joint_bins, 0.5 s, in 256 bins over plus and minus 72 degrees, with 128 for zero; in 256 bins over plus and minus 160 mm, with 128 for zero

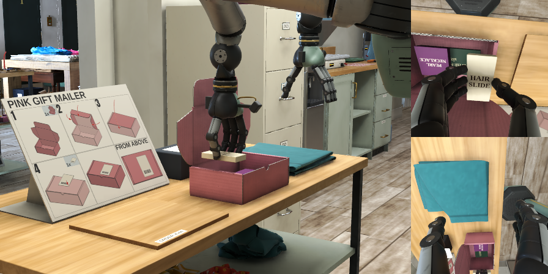R joints 131 52 -135 110 -72 18 -40, 496 -347 217, 0 -1 -100, -100 0 0, 126, tips 0 -75 145, 23 74 147, 0 74 147, -23 74 147. L joints 103 21 -114 100 -70 7 78, 515 91 120, 1 1 -100, 1 100 1, 44, tips 0 32 145, 23 -30 146, 0 -30 146, -23 -30 147. Torso joints 749. Camera -315 1409 433, 55 -82 -18, -83 -56 0

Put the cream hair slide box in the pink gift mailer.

128 128 128 128 128 128 128 255 128 128 128 128 128 128 128 128 128 128 128 128 126 118 129 121 129 129 133 58 128 128 128 128 128 128 128 128 128 128 128 128 128
